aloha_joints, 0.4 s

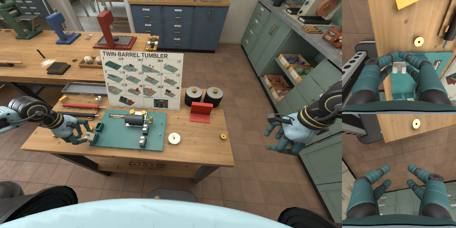R joints 91 96 -87 135 -88 92 -128, 326 -341 176, 0 0 -100, 98 -21 0, 35, tips 19 -26 131, 19 26 131, -19 26 131, -19 -26 131. L joints 55 103 -77 121 -92 61 20, 342 423 72, 10 -8 -99, 99 3 10, 0, tips 18 7 130, 19 -6 130, -19 -22 131, -19 23 131. Torso joints 772. Base. Camera 124 6 582, 58 4 -81, 8 -100 0
[0.962, 1.805, -1.341, 2.119, -1.600, 1.064, 0.346, 0.00, 0.018, 0.007, 0.130, 0.019, -0.006, 0.130, -0.019, -0.022, 0.131, -0.019, 0.023, 0.131, 1.584, 1.671, -1.522, 2.356, -1.529, 1.613, -2.240, 0.31, 0.019, -0.026, 0.131, 0.019, 0.026, 0.131, -0.019, 0.026, 0.131, -0.019, -0.026, 0.131, 0.772, 0.000, 0.000, 0.000]

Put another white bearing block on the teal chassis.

[0.943, 1.660, -1.276, 2.146, -1.805, 1.308, 0.545, 0.00, 0.018, 0.006, 0.130, 0.019, -0.004, 0.129, -0.019, -0.016, 0.130, -0.019, 0.017, 0.129, 1.584, 1.671, -1.522, 2.356, -1.529, 1.614, -2.240, 0.31, 0.019, -0.025, 0.131, 0.019, 0.026, 0.131, -0.019, 0.026, 0.131, -0.019, -0.026, 0.131, 0.772, 0.000, 0.000, 0.000]
